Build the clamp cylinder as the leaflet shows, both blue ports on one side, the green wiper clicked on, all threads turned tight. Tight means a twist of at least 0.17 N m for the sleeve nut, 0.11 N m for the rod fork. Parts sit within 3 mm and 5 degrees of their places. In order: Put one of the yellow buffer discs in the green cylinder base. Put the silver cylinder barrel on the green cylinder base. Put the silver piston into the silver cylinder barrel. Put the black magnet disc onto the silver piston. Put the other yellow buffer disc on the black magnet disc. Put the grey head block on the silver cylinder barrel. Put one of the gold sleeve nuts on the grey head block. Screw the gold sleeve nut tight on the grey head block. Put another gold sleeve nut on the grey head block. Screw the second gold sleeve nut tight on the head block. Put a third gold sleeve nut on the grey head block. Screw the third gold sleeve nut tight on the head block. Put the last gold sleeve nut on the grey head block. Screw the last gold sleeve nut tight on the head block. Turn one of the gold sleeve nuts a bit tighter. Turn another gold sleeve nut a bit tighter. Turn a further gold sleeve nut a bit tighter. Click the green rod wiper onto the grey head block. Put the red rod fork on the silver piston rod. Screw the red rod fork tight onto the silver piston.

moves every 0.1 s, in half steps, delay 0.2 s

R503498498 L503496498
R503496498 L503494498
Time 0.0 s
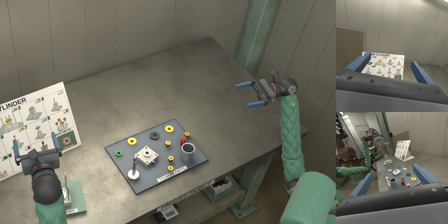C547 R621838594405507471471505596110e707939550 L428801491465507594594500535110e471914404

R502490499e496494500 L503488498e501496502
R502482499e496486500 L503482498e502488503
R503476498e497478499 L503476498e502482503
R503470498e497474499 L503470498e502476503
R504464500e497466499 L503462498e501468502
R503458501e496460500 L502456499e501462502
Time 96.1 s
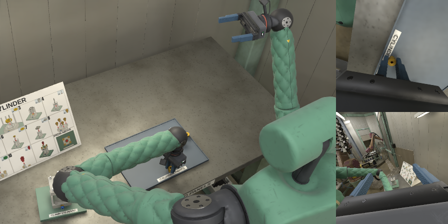C547 R582743579405507471471506596110e669844535 L552906544500600500430500571021e460824462

L459444485500464500500
L432444477500438500500
L411450468500420500500
L397456464500408500500e448492423
L393462463500402500500e452492421
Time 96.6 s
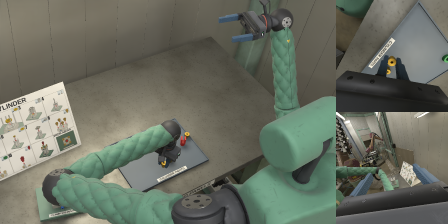C547 R582743579405507471471506596110e669844535 L539894540500600500406500535021e450821451

L388466463500398500500e454492417
L393466463500400500500e459490420
L390464464500398500500e462486420
L390464464500398500500e467484423
L392466465500400500500e471482428
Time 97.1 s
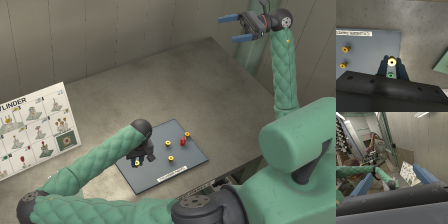C547 R582743579405507471471505596110e669844535 L506884529500600500421500438021e437817427

L393464463500400500500e472480429
L391464462500398500500e476478431
L396464465500400500500e478476438
L393464466499400502500e481474442
L394464464499400502500e483472446
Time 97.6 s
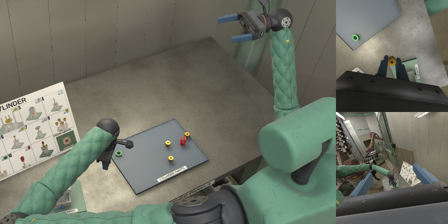C547 R582743579405507471471505596110e669844535 L479876521500600500495501400021e428810405

L399466465500402500500e485472450
L404466468500408500500e488474456
L414472470500420500500e491478466
L433480478500438500500
L461494486499460502500
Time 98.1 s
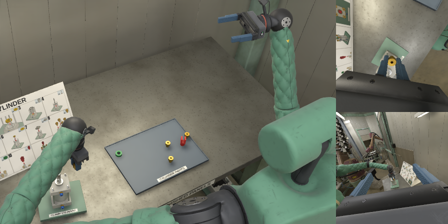C547 R582743579405507471471505596110e669844535 L452867512501600500573500431021e423800389

L479504491499478502500
L495506497
L501500498502498501500
hold
hold
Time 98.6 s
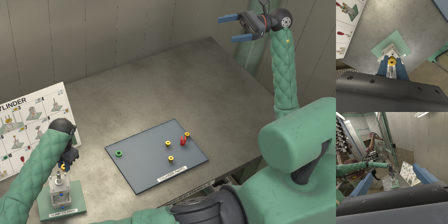C547 R582743579405507471471506596110e669844535 L446868510500600500585500447021e423799386

hold
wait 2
L504496501
hold
hold
L504496498
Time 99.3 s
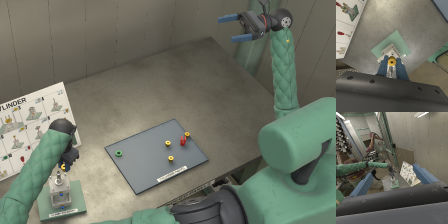C547 R582743579405507471471506596110e669844535 L447868510500600500585500447021e423799386

hold
L504500498
L504506498
L504512498
L501514498
L501512498
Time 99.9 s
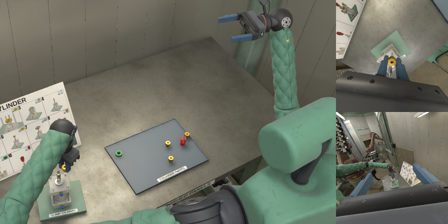C547 R582743579405507471471505596110e669844535 L447869510500600500585500447021e423800386

L503510499500498500500
L504506498
L501502498500500500500
L501500498
hold
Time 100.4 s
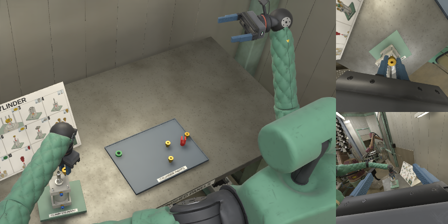C547 R582743579405507471471506596110e669844535 L447873510500600500585500448021e424801386

L506498499
hold
L503500499
hold
L503500499
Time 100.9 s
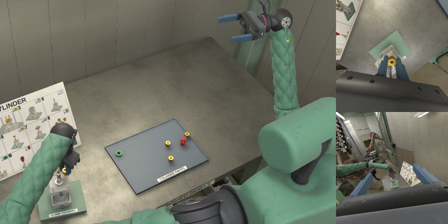C547 R582743579405507471471505596110e669844535 L447874510500600500585500448021e424802386

L503498499
L501498498
hold
hold
L504496498
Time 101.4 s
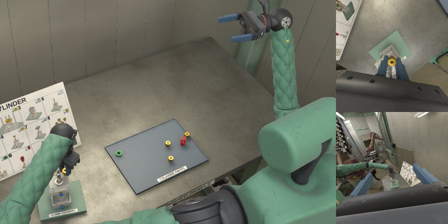C547 R582743579405507471471506596110e669844535 L447875510500600500585500448021e424802386

hold
hold
L503500499
L503504499
L503506499
L504504498500508500500
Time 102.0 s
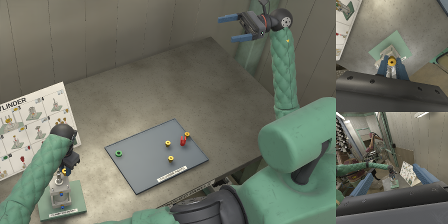C547 R582743579405507471471505596110e669844535 L447875510500600500585500448021e424802386

L504502498500546500500
L504502498500588500500
L504502498500610500500e496492517
L505502496500616500500
L503502495500616500500
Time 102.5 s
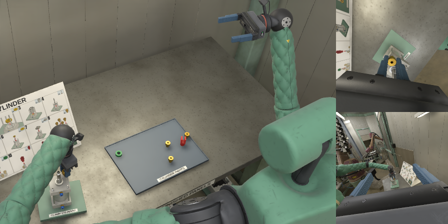C547 R582743578405507471471505596110e669844535 L447876510500600500547500412021e423800387

L503502495500614500500
L502502497500616500500e497492515
L502502497500616500500
L502502497500616500500
L502502497500612500500
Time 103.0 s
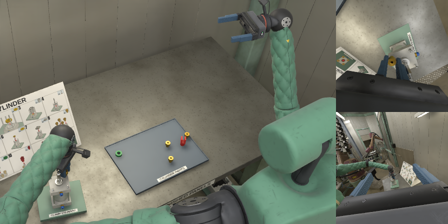C547 R582743579405507471471505596110e669844535 L447876510500600500445500416021e422796387

L502502497500616500500
L502502497500614500500e497494515
L502502497502616501500
L502502497502614501500
L502502497500616500500
